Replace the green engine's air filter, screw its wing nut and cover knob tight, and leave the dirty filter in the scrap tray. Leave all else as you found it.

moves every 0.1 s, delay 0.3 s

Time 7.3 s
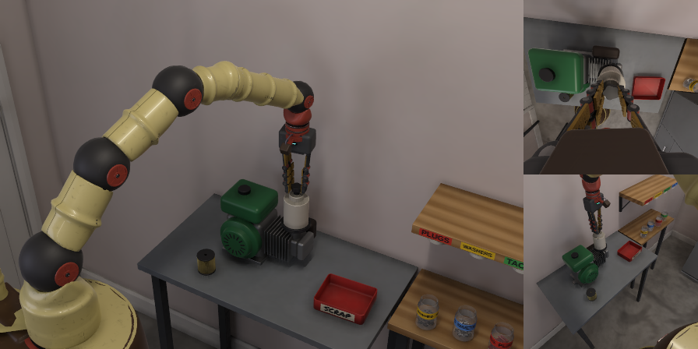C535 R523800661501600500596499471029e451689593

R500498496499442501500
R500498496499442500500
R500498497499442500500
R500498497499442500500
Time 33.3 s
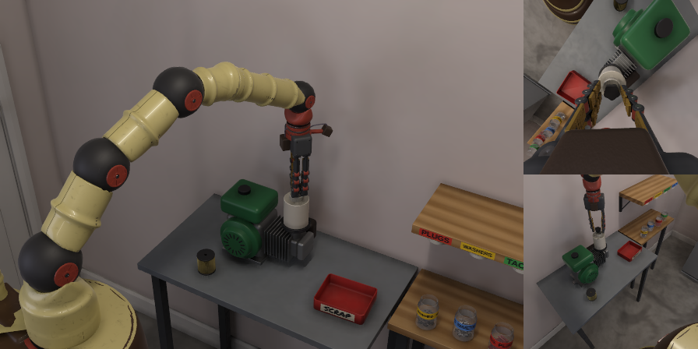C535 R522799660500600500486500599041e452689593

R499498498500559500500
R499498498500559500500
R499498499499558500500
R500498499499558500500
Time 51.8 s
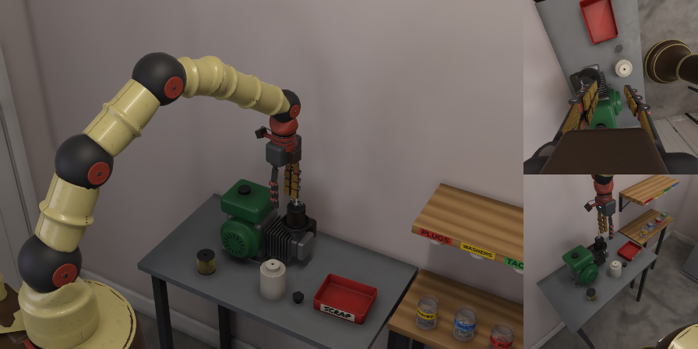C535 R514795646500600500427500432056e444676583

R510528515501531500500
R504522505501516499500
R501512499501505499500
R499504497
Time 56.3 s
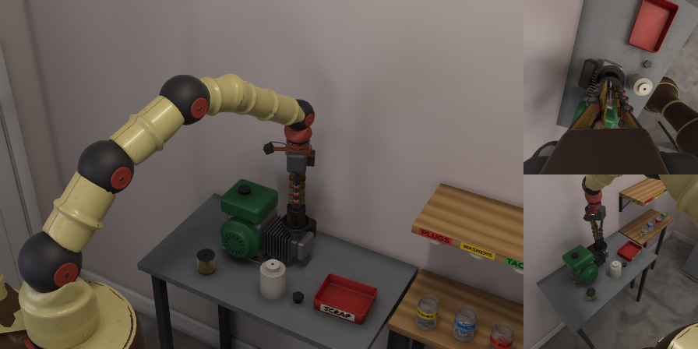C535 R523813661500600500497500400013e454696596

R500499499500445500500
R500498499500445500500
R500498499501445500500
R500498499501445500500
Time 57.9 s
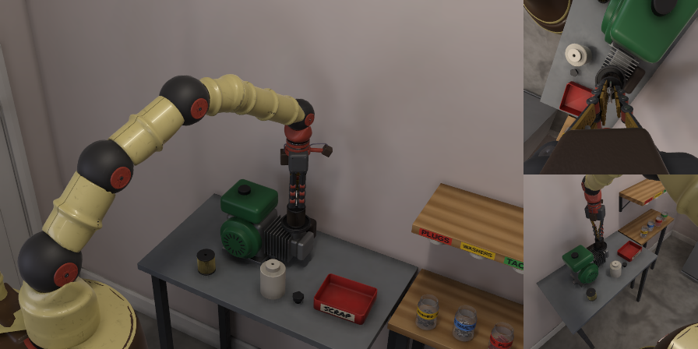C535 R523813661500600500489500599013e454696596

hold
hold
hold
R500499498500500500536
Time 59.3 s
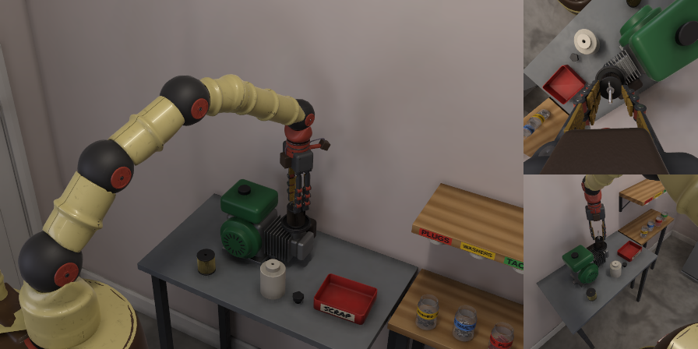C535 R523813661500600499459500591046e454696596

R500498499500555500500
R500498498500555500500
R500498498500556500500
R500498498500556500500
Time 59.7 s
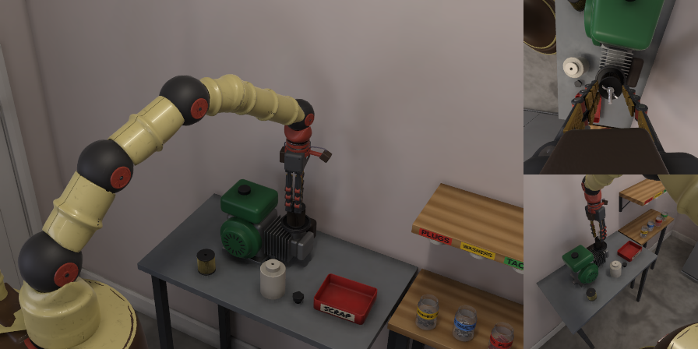C535 R523813661500600500541500591049e454696596

R500499498500556500500
R500499498500556500500
R500498498500555500500
R500498498500555500500
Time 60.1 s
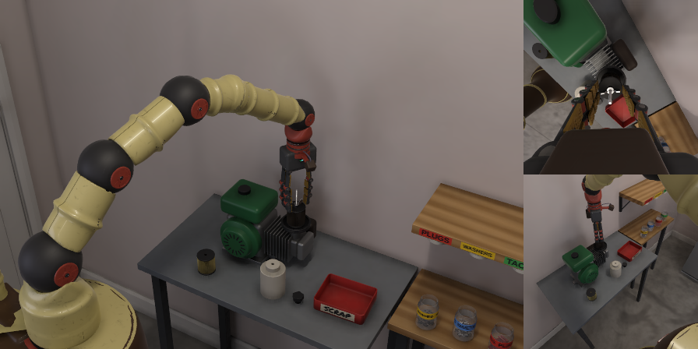C535 R523813661500600500595500530049e454696596

R499498498500556500500
R499498498500556500500
R499498499500556500500
R500498498500556500500
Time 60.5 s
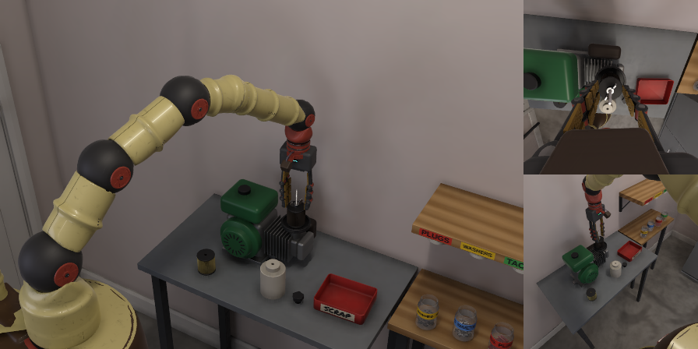C535 R523813661500600500587500450049e454696596

R500498498500555500500
R499498498500555500500
R499498499500556500500
R499498499500556500500
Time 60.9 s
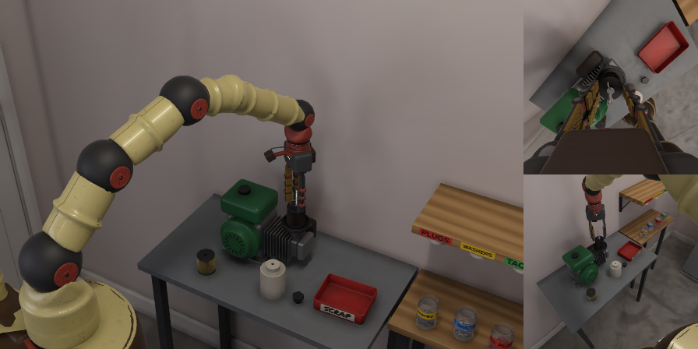C535 R523813661500600500520500402049e454696596

R499499499500555500500
R500499498500555500500
R500498498500556500500
R500498499500556500500
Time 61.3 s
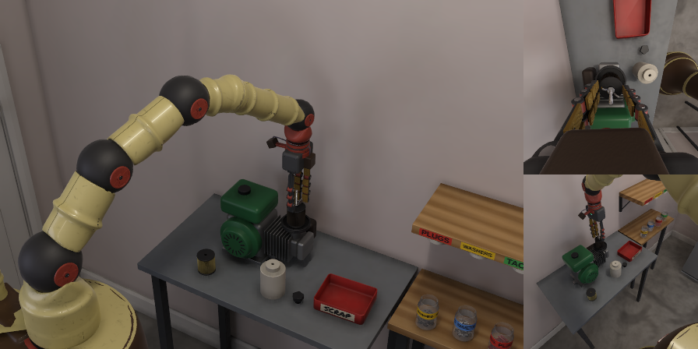C535 R523813661500600500441500419049e454696596

R499498499500554500500
R499498499500549500500
R500498499500540499500
R500498499500523499500
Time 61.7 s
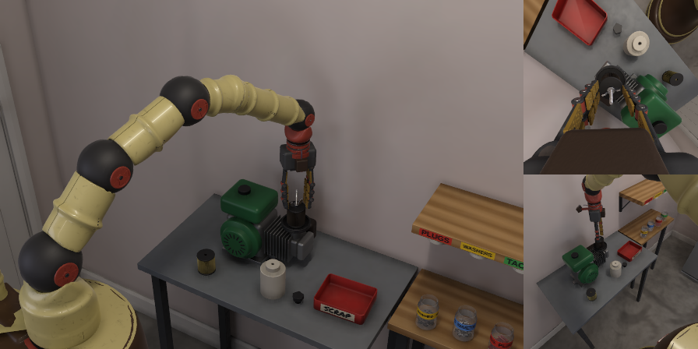C535 R523813661500600500401500489049e454696596

R499498498501508500500
Re506503505
hold
hold
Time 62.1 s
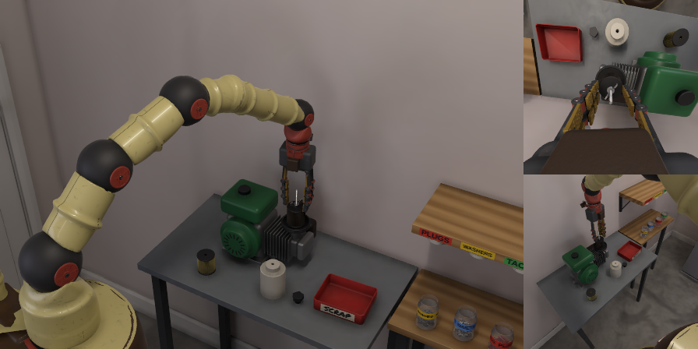C535 R523813661500600499407501536049e454696596

R500499499500500500460
R500499499500500500460
R500498498500500500460
hold
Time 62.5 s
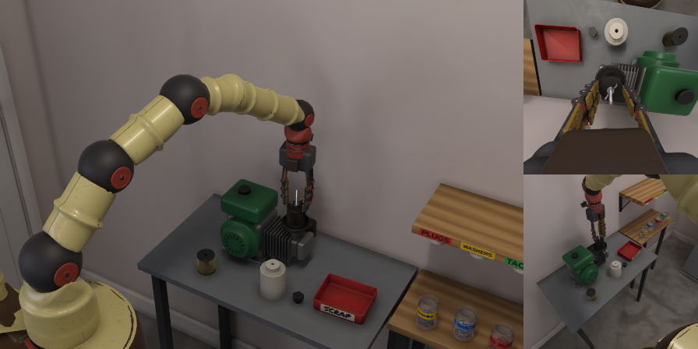C535 R523813661500600500407500537049e454695596

hold
R499498499500499500462
hold
R500499499500500500500
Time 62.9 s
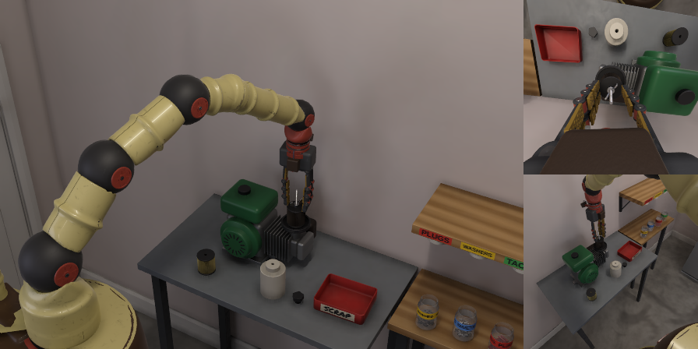C535 R523813661500600500407500537042e454695596

hold
R499498498
hold
hold
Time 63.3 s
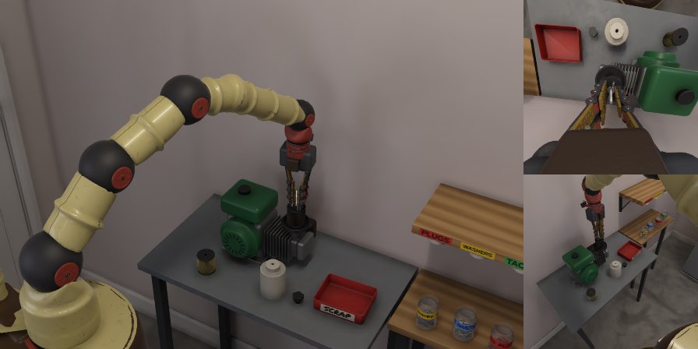C535 R523813661500600500407500536015e454696596

R500498498500497500500
R500498498500484500500
R500497498500468500500
R500497497500455500500
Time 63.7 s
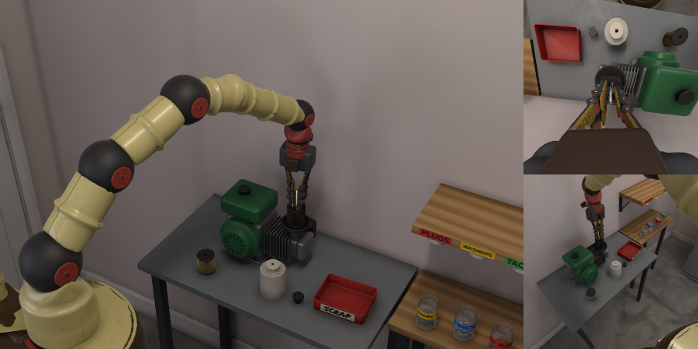C535 R523813661500600500407500536013e454696596

R500497497501447500500
R500497497501444500500
R500497497501443500500
R501497498500443500500
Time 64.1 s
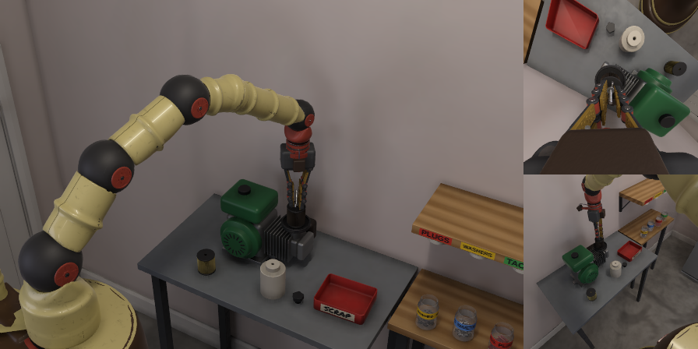C535 R522813661500600500401500484013e454696596

R501497498500444499500
R501497498501444499500
R501497498501443500500
R501497498500443500500
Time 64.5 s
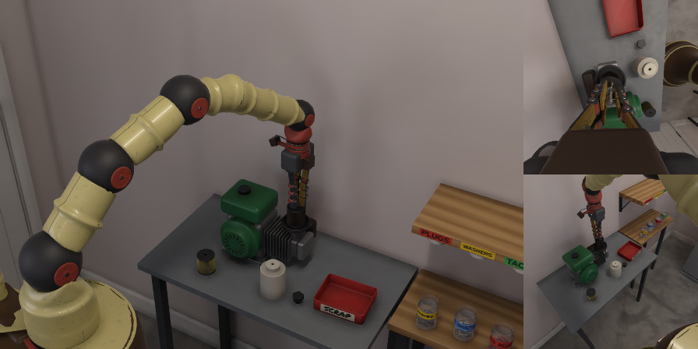C535 R522813661499600500438500422013e454696596

R501497499500444500500
R501497499501444500500
R501497499501443500500
R501497499501443500500
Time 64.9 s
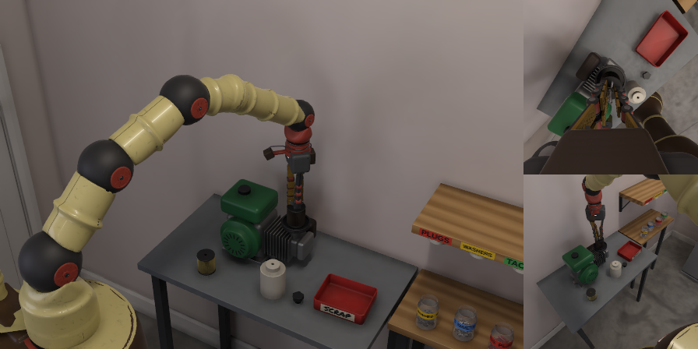C535 R522813661500600500528500404013e454696596

R501497499500444500500
R500497499501444500500
R500497499501443500500
R500497499501443500500
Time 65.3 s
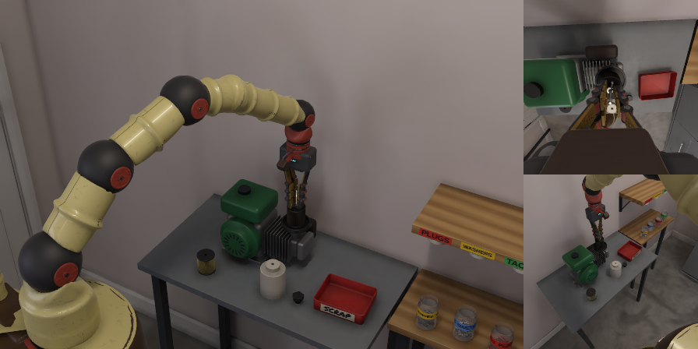C535 R523813661500600500590500457013e454696596

R500497499501443500500
R500497499501444500500
R499497499501444500500
R499497499501443500500
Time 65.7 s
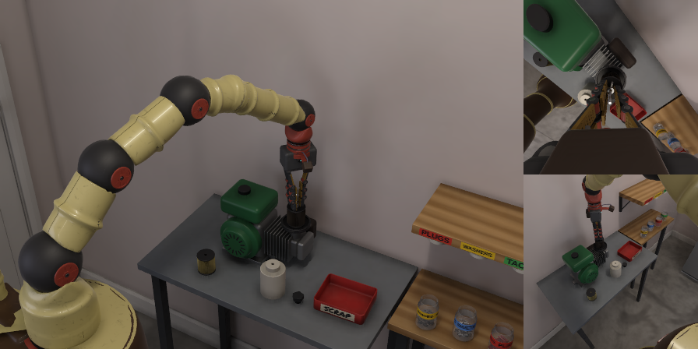C535 R523813661500600500592500539013e454696596

R499497499501443500500
R499497499501443500500
R499497499501445500500
R499498498500451500500
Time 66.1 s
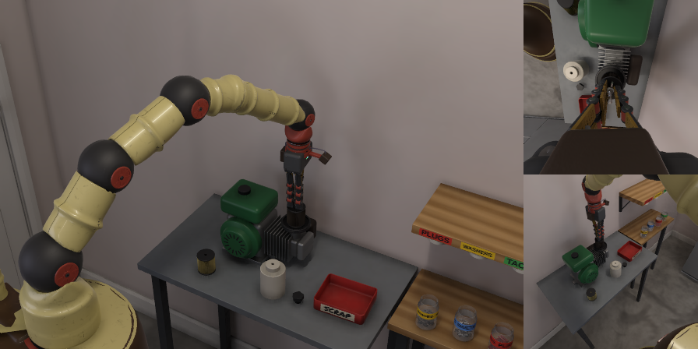C535 R523813661500600500541500591013e454696596

R499498498500459500500
R499498498501476500500
hold
R500498498500499500500
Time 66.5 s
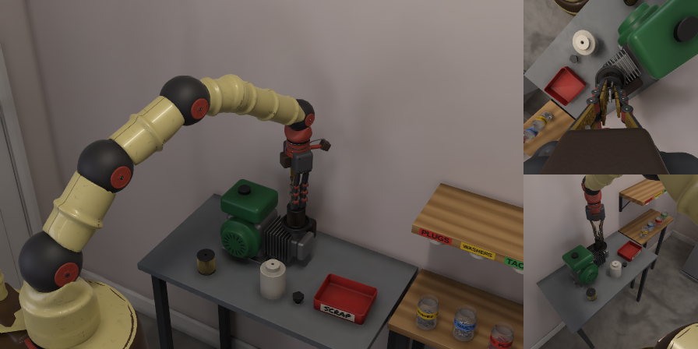C535 R523813661500600500457500590013e454696596

hold
Re504503505
hold
hold
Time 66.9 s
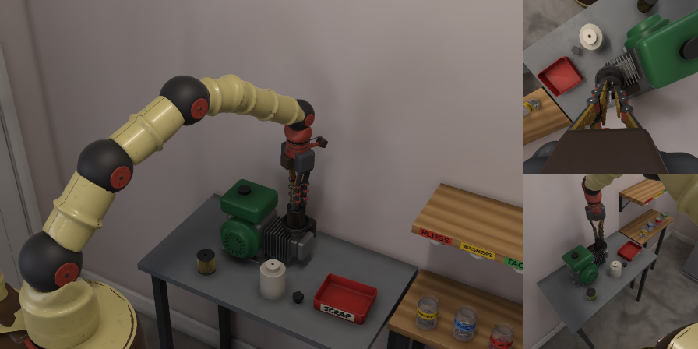C535 R523813661500600500444500583013e454696596

R499498498500500500536
R499498498500501500500
hold
R500498498500502500500
R500498498500504500500
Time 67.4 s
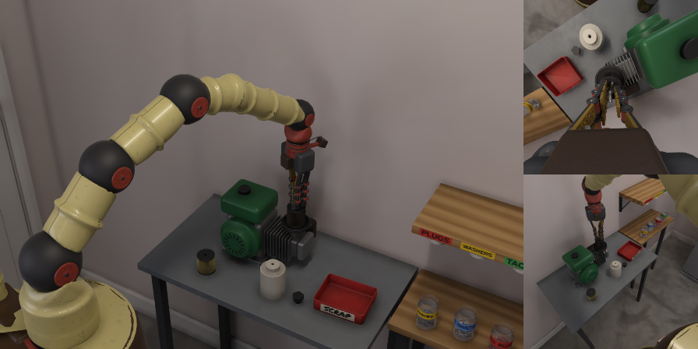C535 R523813661500600500444500583013e454695596

R499498498500508500500
R499498499500521500500
R500498499500535500500
R500499499500547500500
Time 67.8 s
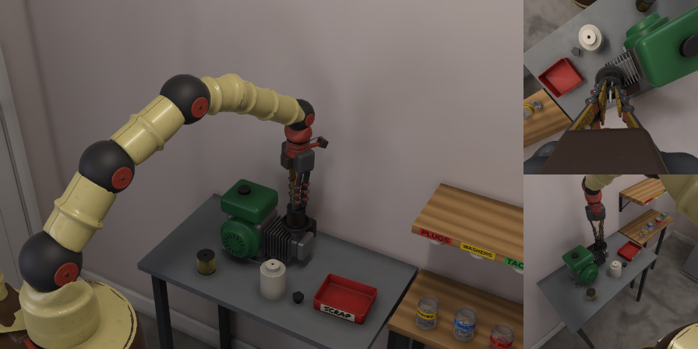C535 R523813661500600500447500585020e454695596

R500499498500554500500
R500498498500557500500
R500498498500558500500
R500498498500558500500
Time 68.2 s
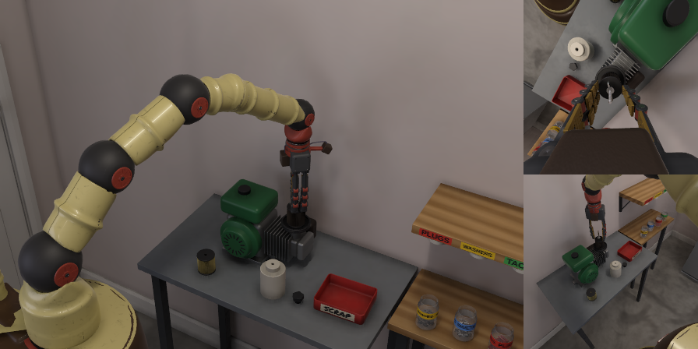C535 R523813661500600500493500600049e454695596

R500498498500558500500
R500498499500558500500
R500499499499558500500
R500499498499558500500
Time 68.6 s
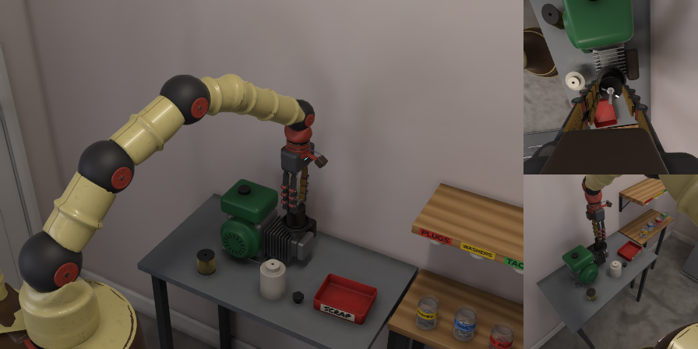C535 R523813661500600500563500578049e454695596

R500498498500558500500
R500497498500558500500
R499498498500558500500
R499499498500558500500
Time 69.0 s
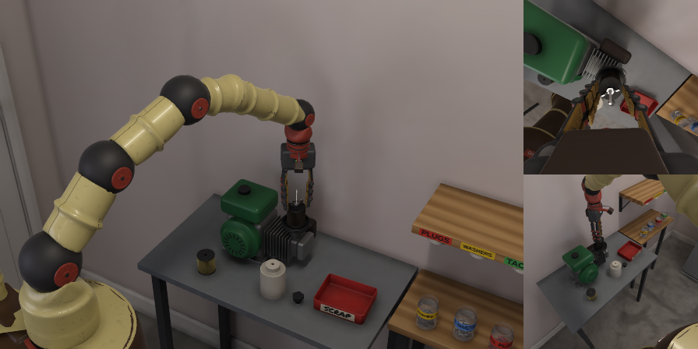C535 R523813661500600499600500491049e454696596

R499498498500558500500
R500498499500558500500
R499498499500558500500
R499499498500557500500
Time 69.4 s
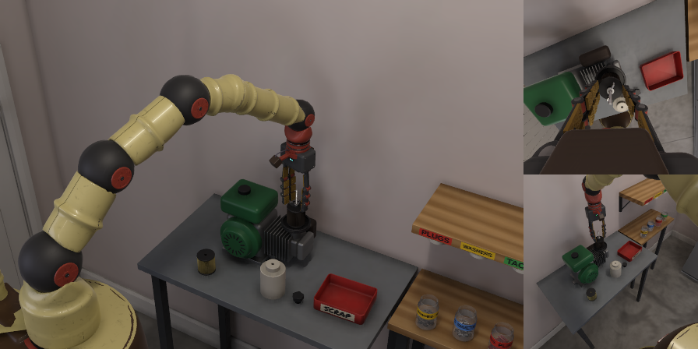C535 R523813661500600500566500425049e454696596

R499498498500557500500
R499498498500558500500
R500498499500558500500
R500499499500558500500
